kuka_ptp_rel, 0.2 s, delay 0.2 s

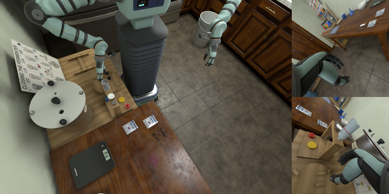R joints 27 87 -92 138 17 -86 155, 226 -367 114, 0 0 -100, 85 -53 0, 42, tips 12 12 104, 17 67 105, 3 67 105. L joints 62 86 -87 125 49 -44 78, 411 288 223, 0 0 -100, -97 26 0, 32, tips 13 -17 104, 17 -61 105, 3 -62 105. Torso joints 356. Base. Camera 788 -346 868, -38 23 -90, 38 92 7

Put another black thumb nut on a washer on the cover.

R: PTP_REL {A1 -3.86, A2 -5.05, A3 -2.15, A4 -4.62, A5 -6.60, A6 -0.47, A7 0.82}
R: GRIP(42.1)
L: PTP_REL {A1 -0.11, A2 -0.06, A3 -0.01, A4 -0.03, A5 -0.18, A6 0.01, A7 0.11}
L: GRIP(32.8)
